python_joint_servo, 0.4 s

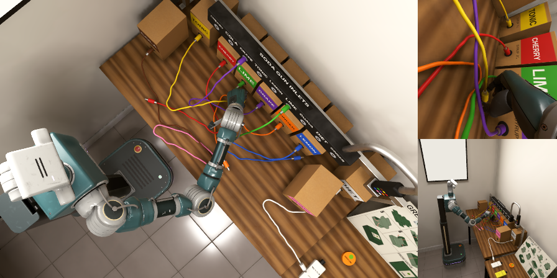R joints 44 29 -43 79 48 -56 -49, 680 -120 19, 44 -26 -86, 38 92 -8, 12, tips 15 27 125, 15 65 125, 6 44 74, -10 40 66, -21 39 60. Torso joints 730. Base. Camera 390 -239 1338, 6 6 -100, 77 -63 1
arm.servo_j([0.769, 0.502, -0.753, 1.383, 0.837, -0.977, -0.854])
arm.gripper.move(0.012)
arm.move_thumb(0.015, 0.027, 0.125)
arm.move_index(0.015, 0.065, 0.125)
arm.move_middle(0.006, 0.044, 0.074)
arm.move_ring(-0.010, 0.040, 0.066)
arm.move_little(-0.021, 0.039, 0.060)
torso.move(0.730)
base.move(0.000, 0.000, 0.000)

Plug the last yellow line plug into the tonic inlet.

arm.servo_j([0.769, 0.501, -0.755, 1.383, 0.834, -0.977, -0.854])
arm.gripper.move(0.004)
arm.move_thumb(0.015, 0.034, 0.125)
arm.move_index(0.015, 0.060, 0.125)
arm.move_middle(0.006, 0.044, 0.075)
